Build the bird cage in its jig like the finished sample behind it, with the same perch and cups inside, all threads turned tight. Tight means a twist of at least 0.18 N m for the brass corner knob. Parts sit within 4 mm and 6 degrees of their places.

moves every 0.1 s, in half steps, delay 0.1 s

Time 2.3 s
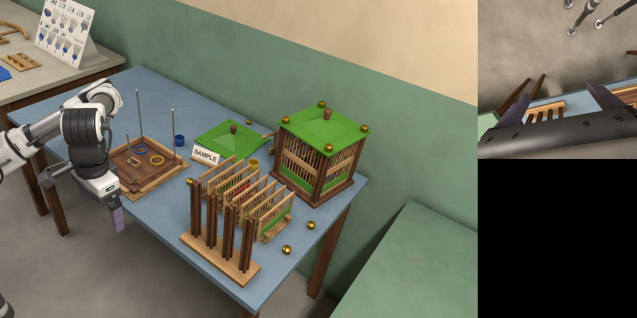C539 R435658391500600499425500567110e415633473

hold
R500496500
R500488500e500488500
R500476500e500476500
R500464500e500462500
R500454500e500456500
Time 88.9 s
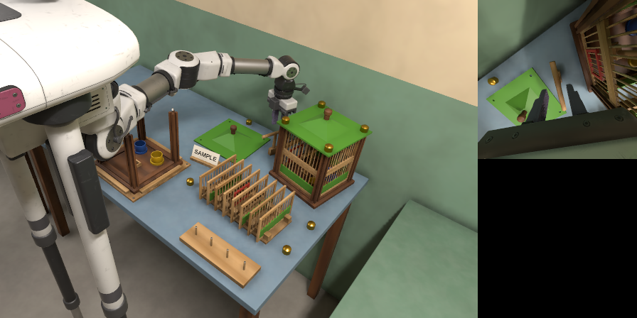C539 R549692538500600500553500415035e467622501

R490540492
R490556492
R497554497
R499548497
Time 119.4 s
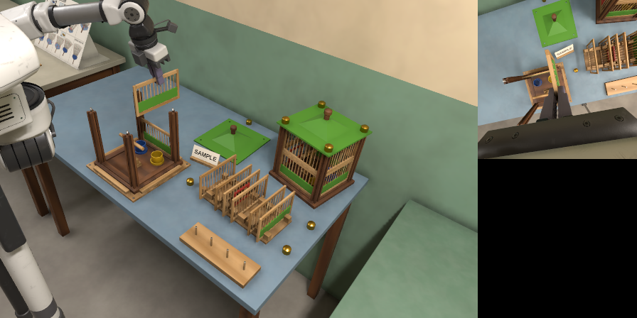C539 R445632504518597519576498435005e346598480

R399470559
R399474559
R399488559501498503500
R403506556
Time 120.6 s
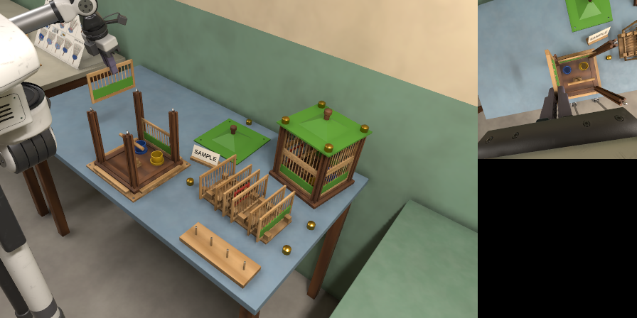C539 R410639525517597520577499436005e327610467

R499512497498498499500
R499526497
R498530499499498497500
R500522500e494520498
R500516500e499518502
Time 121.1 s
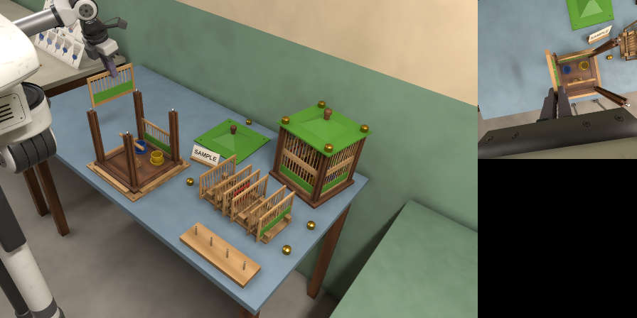C539 R410643525518597519578498437005e326614467

R500512500
R500512500
R500510500
hold
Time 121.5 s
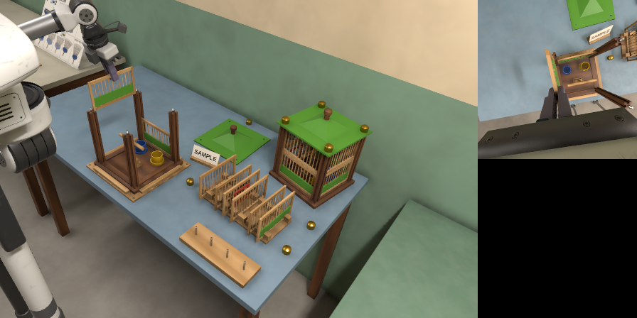C539 R410646524518596519578498437005e326616467

hold
hold
R500526500
R500554500
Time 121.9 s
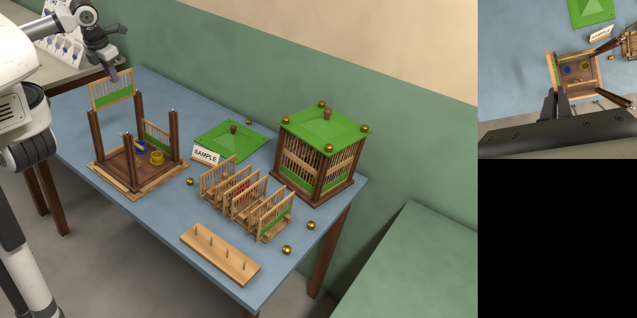C539 R410648524518596519578498437005e326616467

R500580500
R500588500
R500594500
R500594500502500501500
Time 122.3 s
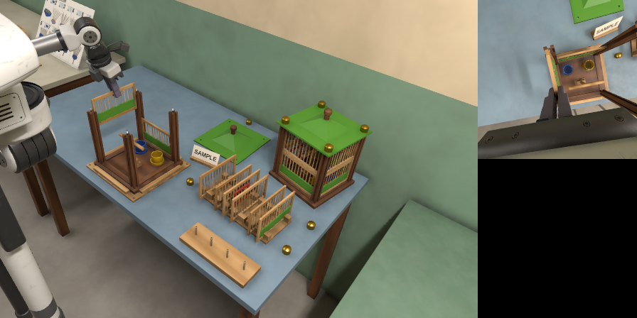C539 R410665525518597519578498437005e325625465

R500594500
R500592500
R500586500
R500576500
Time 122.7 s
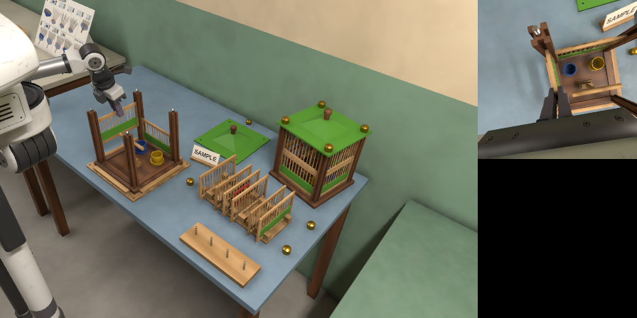C539 R410683525518596520578498437005e324634464

R500562500
R500550500
R500536500499502502500
R498524499
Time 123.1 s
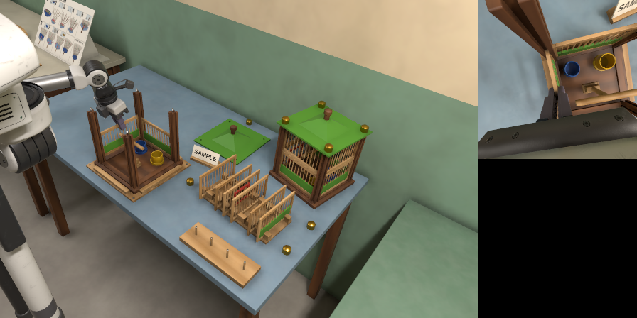C539 R410694525518597519578499437005e324639463

R500510500500500500500
hold
R500502500
hold
hold
R500502500500500500515
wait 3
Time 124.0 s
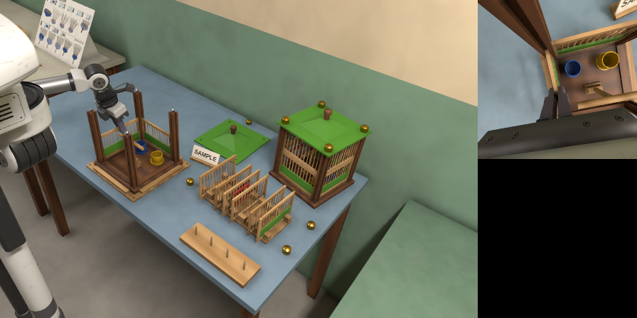C539 R410695525517597519578499437005e325640463

hold
hold
hold
hold
R500470500e501494503
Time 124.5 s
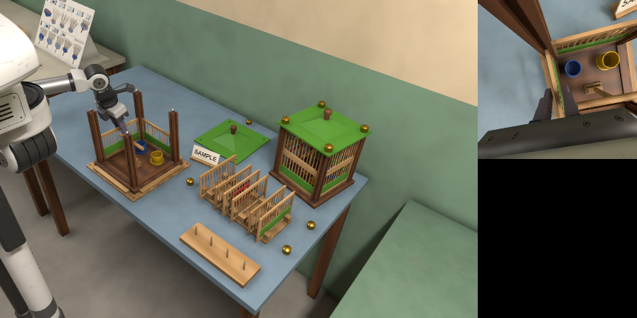C539 R410696525517597519578499437020e325640463

R506444496
R533434480
R566448460500500500504
R593470445500502500500
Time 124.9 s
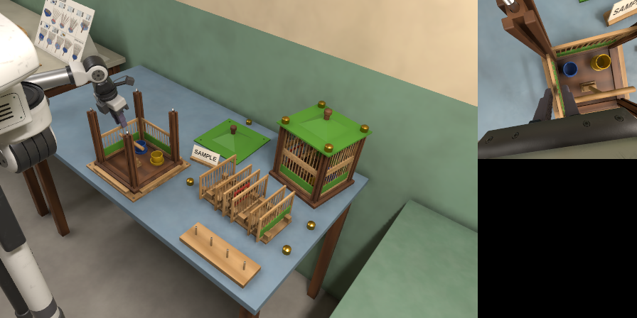C539 R414686522517597520578499437020e326636466

R601488440
R604500438
R605502436
R605502436500502500500
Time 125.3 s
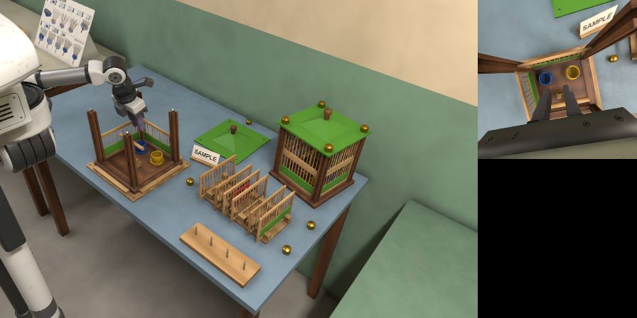C539 R434683510517597520577499437024e338634478

R605502436
R607502437500502500500e600510558
R607502437e606508554
R605502436
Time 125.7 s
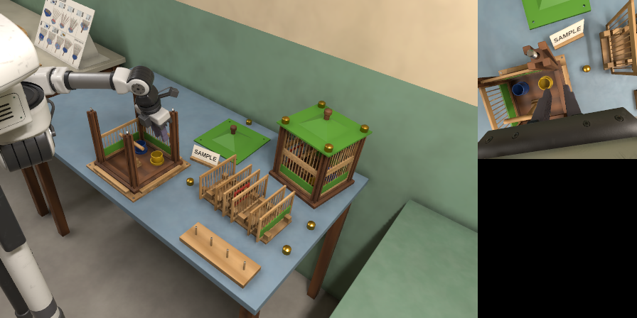C539 R455684497517597519577499436024e357635490

R604502438500502500500
R605502436
R605500436
R605500436501502498500
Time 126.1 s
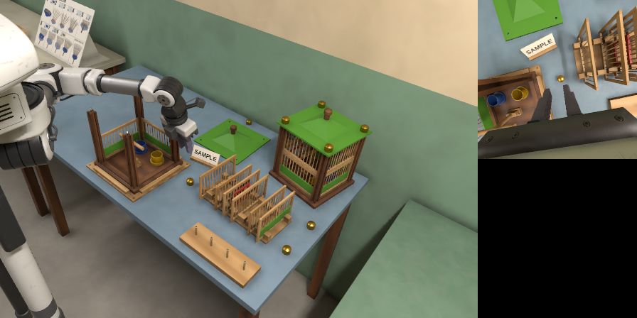C539 R476684485517597519576500435024e382634497

R605500436
R605502436
R605502436500502500500
R605502436
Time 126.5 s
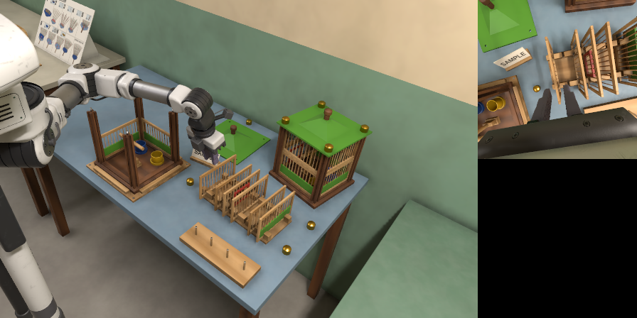C539 R496684472517597519575499434024e407634497

R605500436e619506472
R604500438501502498500e616504464
R605500436
R605502436
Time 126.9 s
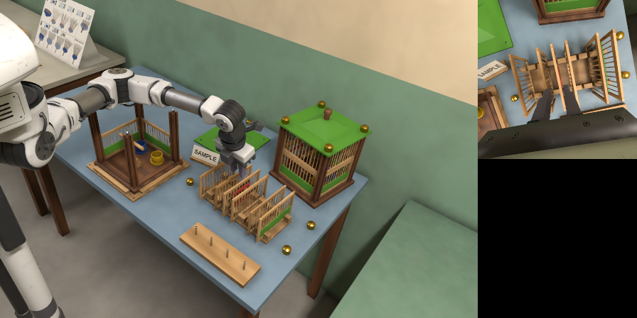C539 R517685459517597519575500433024e431634490

R604502438
R596508444500502500500
R583514450
R557522466
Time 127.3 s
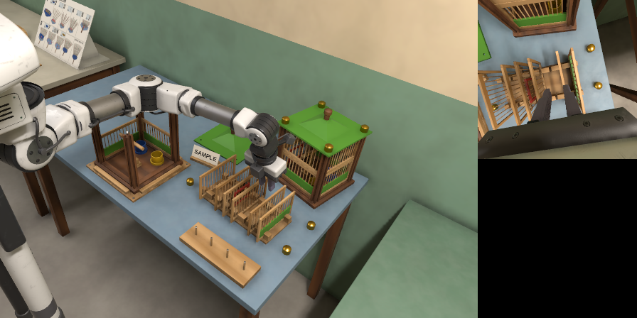C539 R537686447517597519574500433024e450633479

R532526482
R513520494
hold
hold
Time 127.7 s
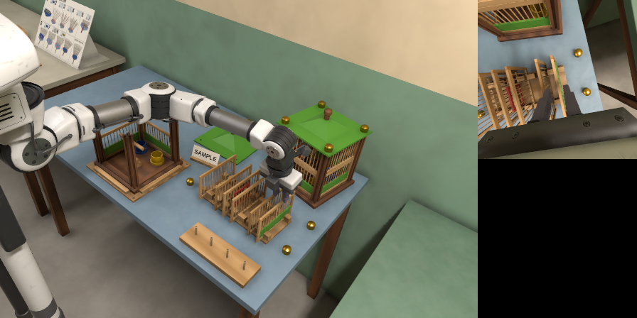C539 R543690443517597519574500433024e454634475

R499500502
hold
hold
R500516500
R500532500498500499500
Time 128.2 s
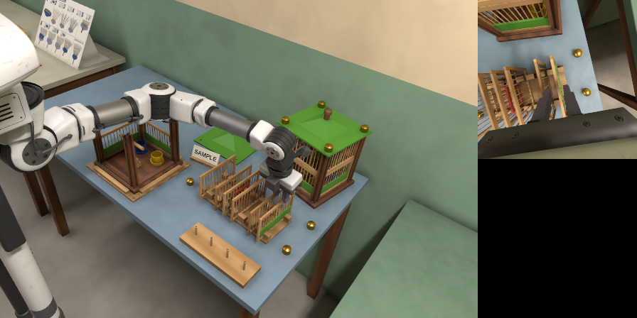C539 R543690443517597519574500433024e454635476

R500544500
R499542502
R500534500
R500524500
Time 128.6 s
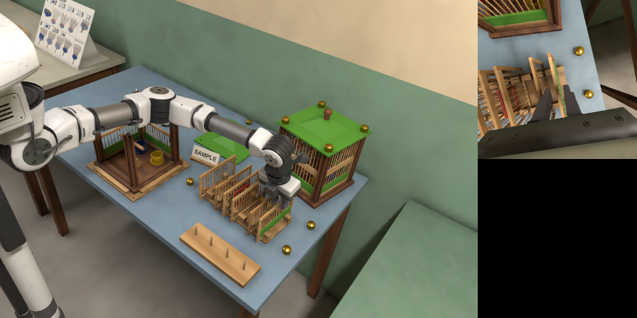C539 R543698443517597518574499433024e453639475

R500512500
hold
hold
R500500500501500498476
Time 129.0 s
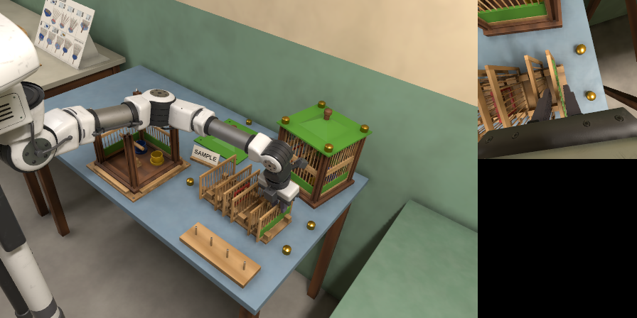C539 R543701443517597518574499433024e453639475

hold
R500500500
hold
hold
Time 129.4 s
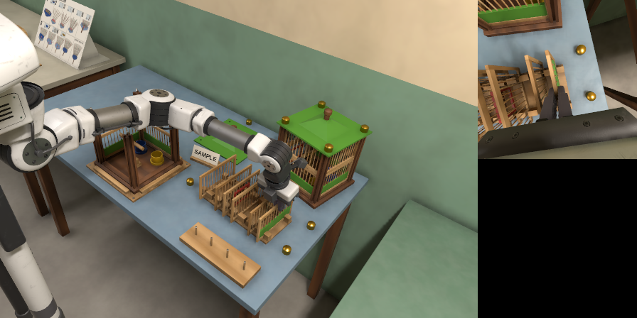C539 R543701443518597518574499433005e453640475

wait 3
R500472500
R500442500
R500408500
R498394499
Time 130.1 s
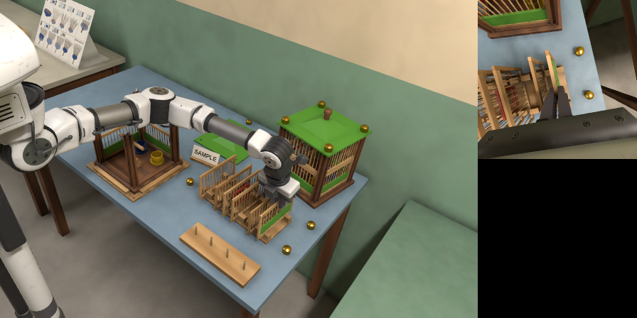C539 R543693443518597518574499433005e453635476

R497384503
R489386507
R465400519e475460523
R439418533499498502500
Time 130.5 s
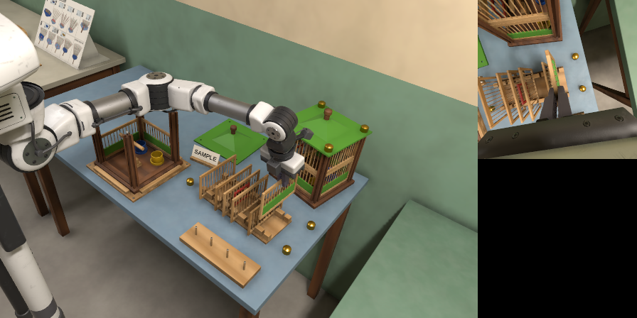C539 R542671444518597518574499433005e451624478

R414442547
R404458552
R399470554500498500500e398466556
R399470554e397458547
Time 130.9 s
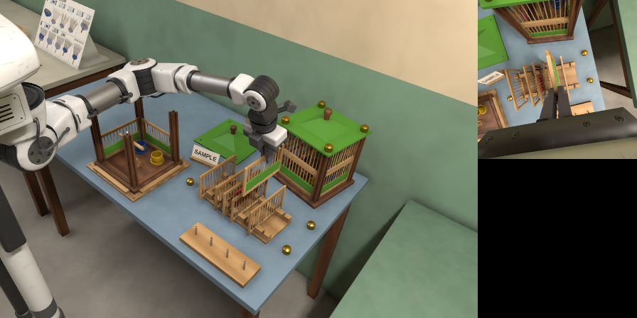C539 R525659453518597518574499433005e435620489

R399470554499496502500e397472541
R399470554e394474533
R399470554499498502500e386458526
R397470553
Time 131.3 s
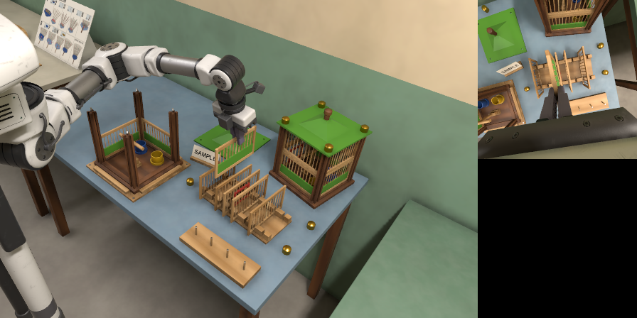C539 R505653464518597518576499434005e413612496

R398470552500498500500
R401468555
R401468555499498502500e384482497
R399468554499498502500e380466485
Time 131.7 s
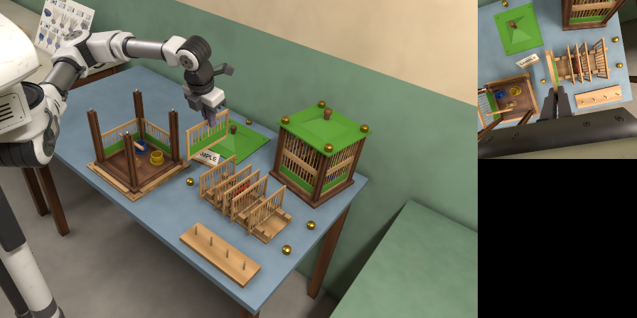C539 R485647474518597519576498435005e390610497

R400468552e382476480
R400470552500498500500e389498476
R399470552e393506471
R401470555501498503500e394480458
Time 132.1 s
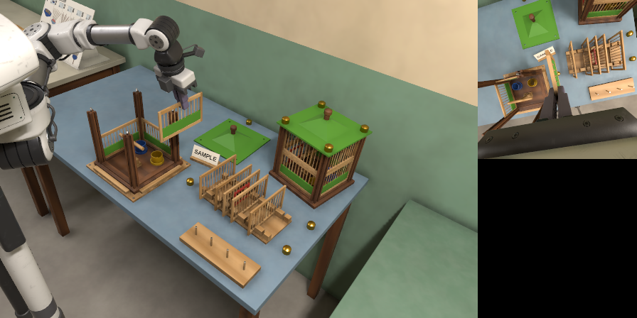C539 R465641485518597519577498436005e367607493

R407476549501498503500e402480455
R420486543
R444506530
R467518520
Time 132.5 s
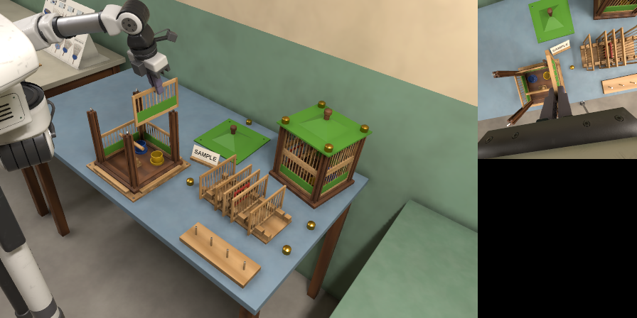C539 R448636494517597520577499437005e350607485

R486516508
hold
hold
R501516498
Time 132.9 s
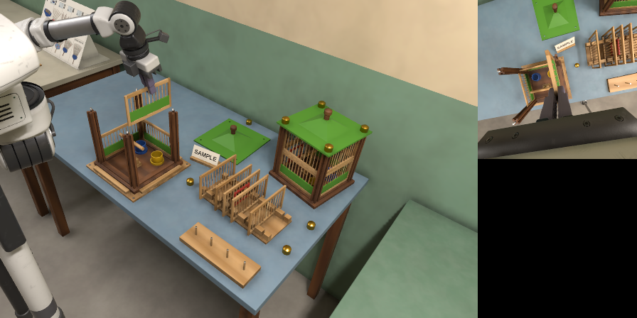C539 R445639496517597520577499437005e348608484

R501528498499500497500
R501530498
R500522500
R500516500
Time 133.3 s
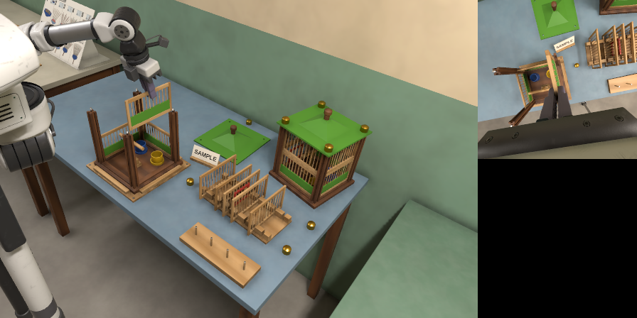C539 R445644496518596519577498437005e347611484

R500514500
R500510500
R500510500
hold
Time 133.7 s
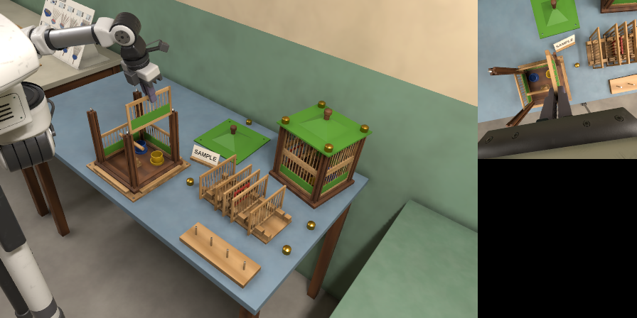C539 R445646496518597519577498437005e347612484

hold
hold
R500526500
R500554500
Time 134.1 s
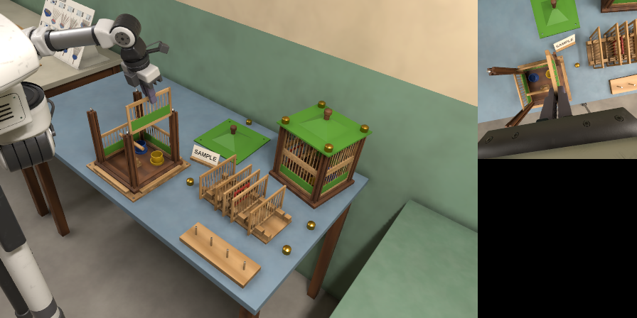C539 R445648496518596519577498437005e347613484

R500580500
R500588500
R500594500502500501500
R500594500
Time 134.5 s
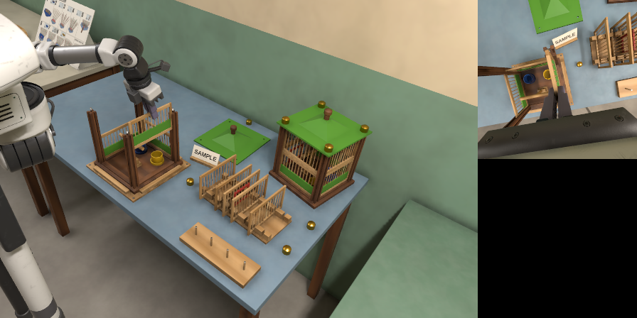C539 R445665496518596520578499437005e345622484

R500592500
R500590500
R500584500e496550494
R500576500
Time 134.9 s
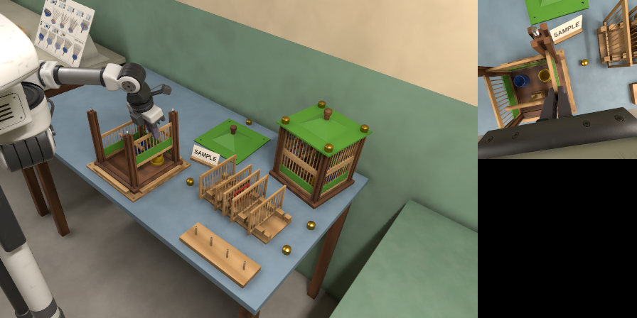C539 R445683496518596520577499437005e344631483

R498562499
R500550500
R500536500
R500524500
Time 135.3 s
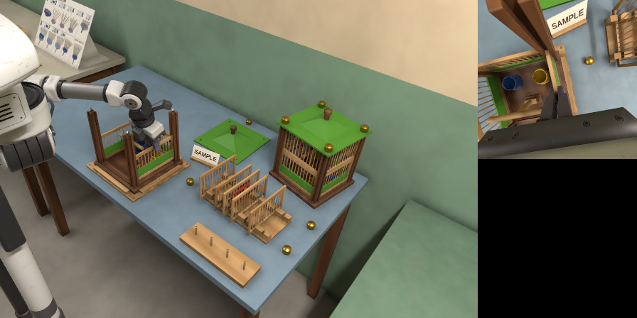C539 R445694496517596520578499437005e344637482

hold
R498504499
hold
R500502500
hold
R500500500
hold
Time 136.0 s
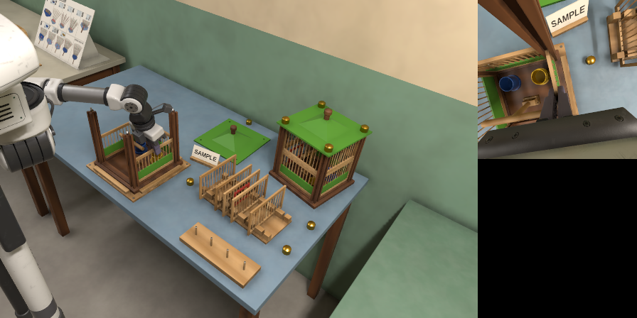C539 R445695496518596520578499437005e344637482

hold
hold
R500500500500500500515
hold
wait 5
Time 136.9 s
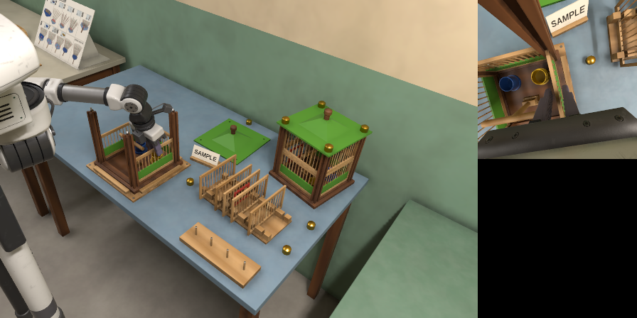C539 R445695496518596520578499437020e344637482

hold
R500474500
R505450498
R535438487
R565448475500502500504
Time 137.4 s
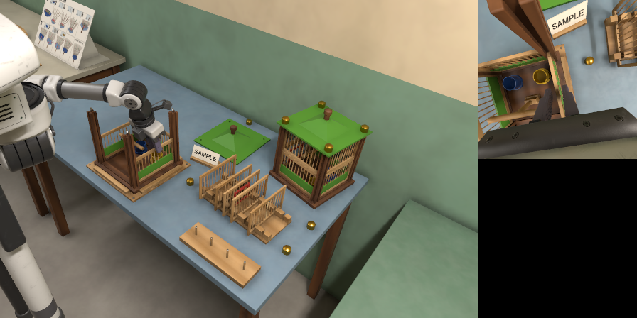C539 R446689496518596520578499437020e346633484

R594468465
R605488460499502502500
R610502458
R610504458500502500500
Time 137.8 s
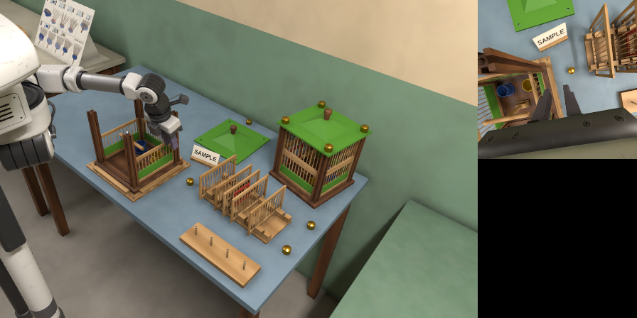C539 R464684488517597519577500436024e368631494

R610504458500504500500
R608502457
R608502457
R610502458501502498500
